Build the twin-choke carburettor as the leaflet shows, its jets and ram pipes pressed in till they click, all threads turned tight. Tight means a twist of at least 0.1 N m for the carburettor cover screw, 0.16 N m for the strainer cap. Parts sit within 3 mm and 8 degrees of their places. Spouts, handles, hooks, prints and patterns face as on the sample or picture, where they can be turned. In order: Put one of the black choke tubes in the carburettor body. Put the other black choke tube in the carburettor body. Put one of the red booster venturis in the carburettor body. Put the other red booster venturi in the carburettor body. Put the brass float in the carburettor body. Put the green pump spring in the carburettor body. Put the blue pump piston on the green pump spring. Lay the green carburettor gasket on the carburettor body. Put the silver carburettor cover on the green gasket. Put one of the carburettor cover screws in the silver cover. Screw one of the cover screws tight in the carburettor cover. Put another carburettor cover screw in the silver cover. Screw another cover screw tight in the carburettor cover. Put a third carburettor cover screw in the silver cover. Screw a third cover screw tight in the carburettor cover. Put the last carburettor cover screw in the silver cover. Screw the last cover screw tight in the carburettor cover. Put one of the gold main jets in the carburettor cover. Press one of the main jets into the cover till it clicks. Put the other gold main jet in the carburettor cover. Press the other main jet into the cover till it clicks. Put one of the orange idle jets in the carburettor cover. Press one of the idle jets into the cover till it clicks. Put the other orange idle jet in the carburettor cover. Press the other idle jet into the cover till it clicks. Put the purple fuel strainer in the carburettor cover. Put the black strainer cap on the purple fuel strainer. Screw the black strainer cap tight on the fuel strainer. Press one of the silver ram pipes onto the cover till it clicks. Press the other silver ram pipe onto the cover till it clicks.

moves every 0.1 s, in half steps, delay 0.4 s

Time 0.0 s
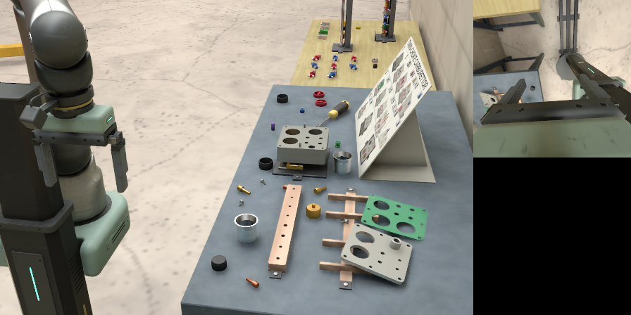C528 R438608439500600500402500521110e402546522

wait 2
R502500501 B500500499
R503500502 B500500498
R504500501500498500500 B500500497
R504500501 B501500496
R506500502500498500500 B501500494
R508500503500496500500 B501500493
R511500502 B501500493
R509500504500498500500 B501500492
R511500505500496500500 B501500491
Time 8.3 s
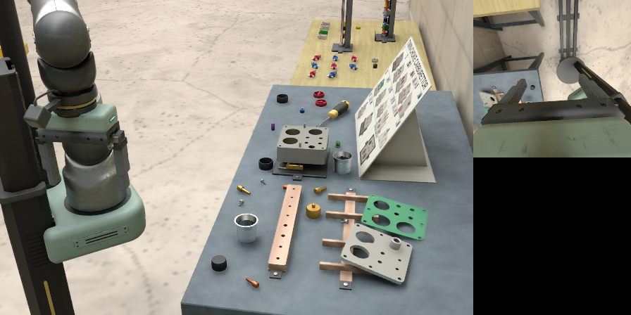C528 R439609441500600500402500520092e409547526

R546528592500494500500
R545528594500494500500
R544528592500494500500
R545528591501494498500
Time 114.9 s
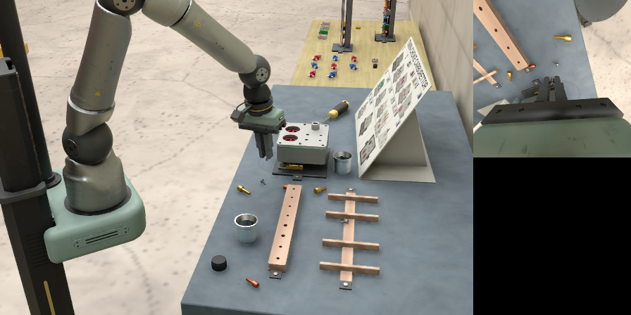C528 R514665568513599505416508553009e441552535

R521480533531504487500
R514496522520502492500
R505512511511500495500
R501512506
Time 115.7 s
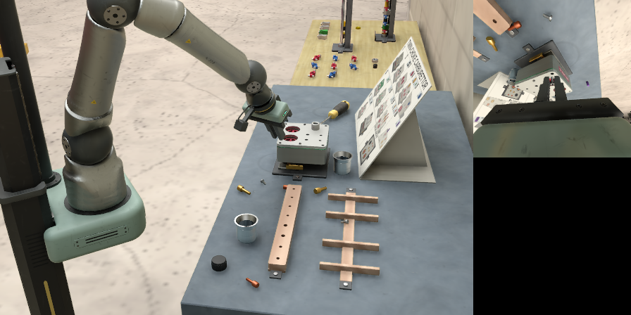C528 R522658580531585542420500560009e440555520

hold
R500502500508500510500
R500506500512500518500
R501510498510500514500
R499510502
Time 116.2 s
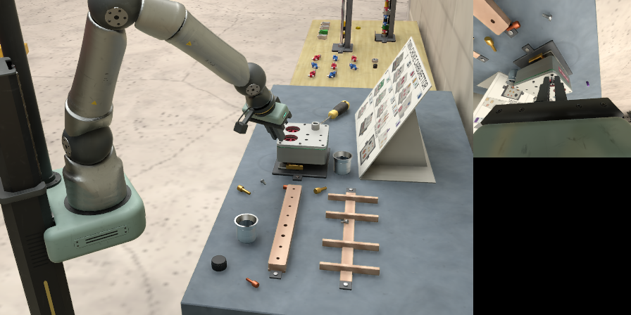C528 R522659580532585542420500560009e440555520

R499510502
R500508500
R500506500
R500506500
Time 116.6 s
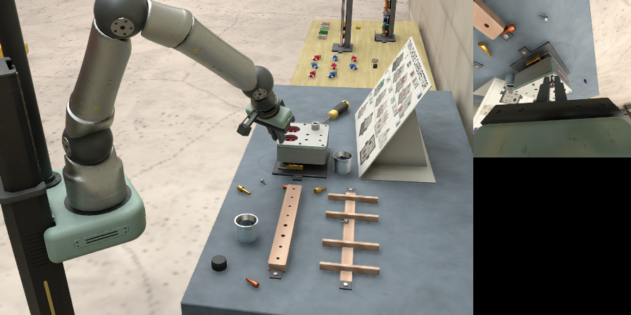C528 R522660580524585547420490560009e444559515

hold
hold
hold
R500502500500500500510
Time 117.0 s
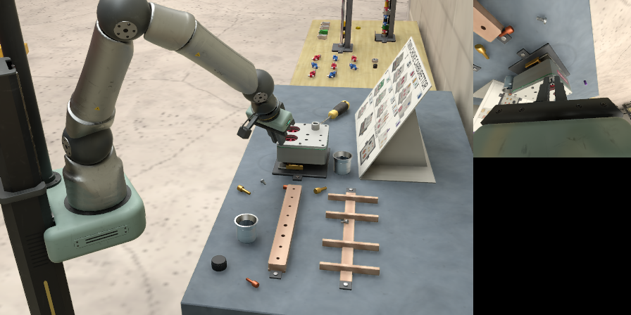C528 R522662581524585547420489560009e445559515

R500502500500500500509
hold
hold
hold
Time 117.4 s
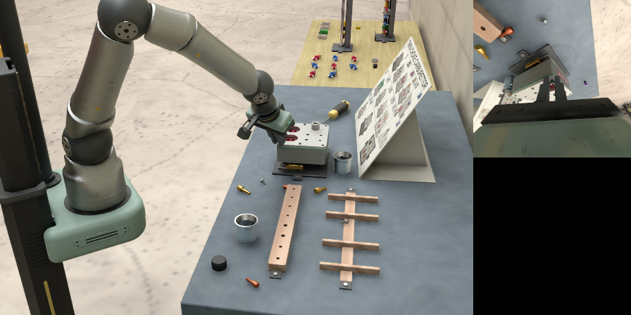C528 R522662581524585547420489560012e445559515

hold
R502496501486500507500
R502492501471500514500
R501494506467500516500
R502500501467500516500
R503502499465500515500
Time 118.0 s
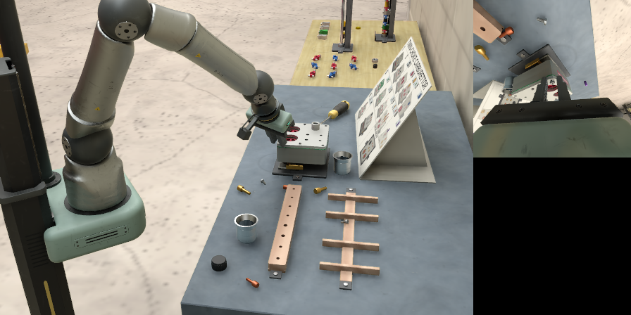C528 R522663580523586546421489560018e445560515

R502502501465500515500
R502504501467500516500
R502504501469494513500
R502502501481460506500
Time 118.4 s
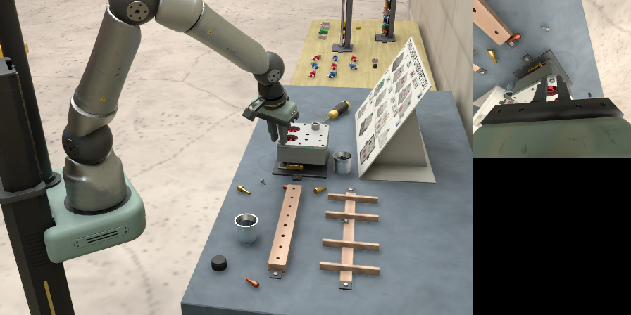C528 R522662581512596524421494562018e448556530

R500500500493422503500
R499500497499404502500
R500500500500402500500e512514467
R500500500501404498500
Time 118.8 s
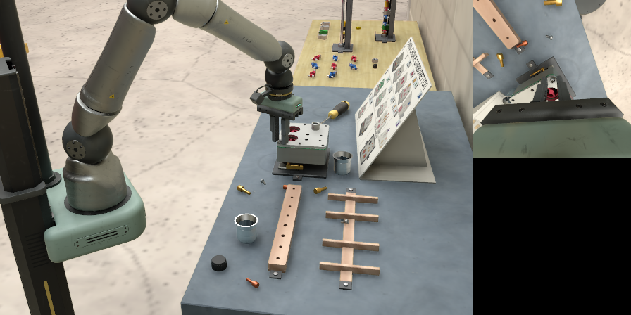C528 R523662581501600501418500557018e455558540

R500500500501404498500
R499500502500402500500
R500500500500402500500e519520465
R500500500500402500500
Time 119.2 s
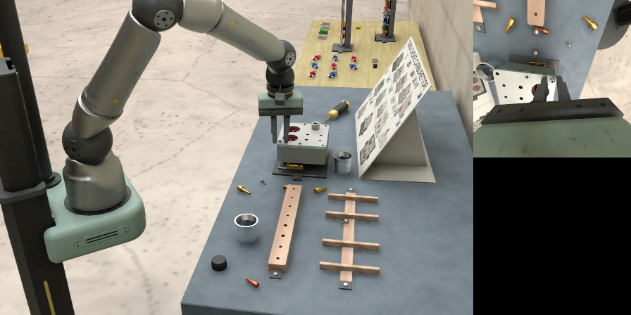C528 R523662581500600500401500490018e458561535

R500500500500402500500
R502502501500402500500
R500500500500404500500
R500500500500404500500e520532463
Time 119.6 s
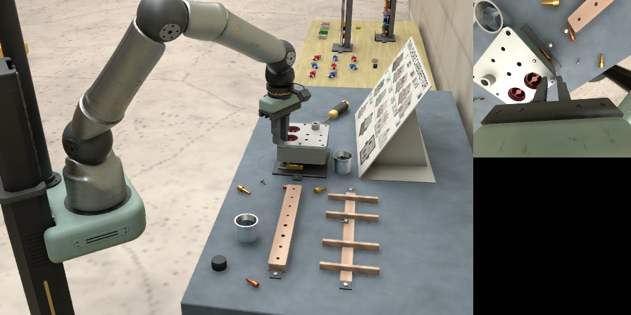C528 R523662581500600500434500425018e461564528

R500500500500406500500
R500500500500426500500
R500500500500450500500
R500502500500474500500
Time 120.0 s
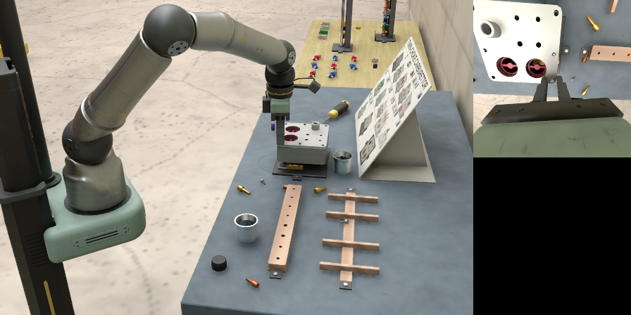C528 R523662581500600500503500400018e465569521

hold
hold
R500500500500500500482
hold
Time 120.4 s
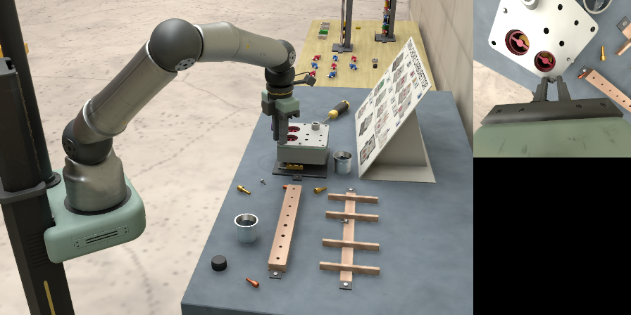C528 R523662581500600500550500414018e468575515

hold
hold
hold
hold
